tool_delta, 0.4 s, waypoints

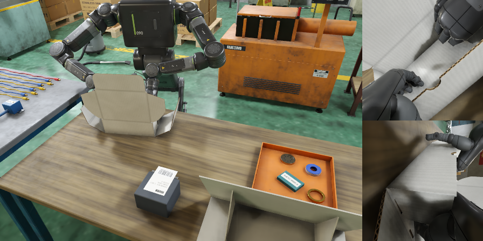R -360 755 1048, -9 71 -70, 99 0 -13, 0, tips 16 42 123, 21 55 125, 5 51 124, -12 49 121, -27 48 108. L -195 760 1104, 1 100 3, 28 -3 96, 88, tips 16 2 125, 21 -95 125, 4 -105 124, -12 -97 122, -27 -94 107. Base. Camera 778, -2 59 81, 100 4 0

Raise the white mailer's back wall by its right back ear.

R502497507501501500500t503525488i498472484m500489494r500498499l500500500 L501518462494500500484t500501500i500514501m500523501r500511500l500511502 B500500500
